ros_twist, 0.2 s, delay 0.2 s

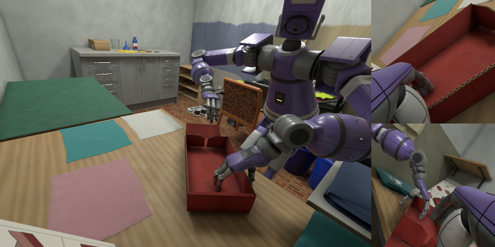R 439 -62 94, 33 48 -81, 46 67 58, 55, tips 16 12 125, 21 82 125, 4 82 125, -12 82 121. L 567 185 19, -2 1 -100, -83 56 2, 85, tips 15 3 124, 21 -97 125, 4 -97 125, -13 -97 122. Base. Camera 936 391 406, -54 -70 -46, -81 58 8

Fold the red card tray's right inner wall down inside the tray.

right_twist: {linear: {x: -0.014, y: -0.015, z: -0.114}, angular: {x: 0.00, y: 0.00, z: 0.00}}
right_gripper: {position: 0.055}
right_thumb: {thumb_x: 0.000, thumb_y: 0.000, thumb_z: 0.000}
right_index: {index_x: 0.000, index_y: 0.000, index_z: 0.000}
right_middle: {middle_x: 0.000, middle_y: 0.000, middle_z: 0.000}
right_ring: {ring_x: 0.000, ring_y: 0.000, ring_z: 0.000}
left_twist: {linear: {x: 0.000, y: 0.000, z: 0.000}, angular: {x: 0.00, y: 0.00, z: 0.00}}
left_gripper: {position: 0.086}
left_thumb: {thumb_x: 0.000, thumb_y: 0.000, thumb_z: 0.000}
left_index: {index_x: 0.000, index_y: 0.000, index_z: 0.000}
left_middle: {middle_x: 0.000, middle_y: 0.000, middle_z: 0.000}
left_ring: {ring_x: 0.000, ring_y: 0.000, ring_z: 0.000}
cmd_vel: {linear: {x: 0.000, y: 0.000}, angular: {z: 0.00}}
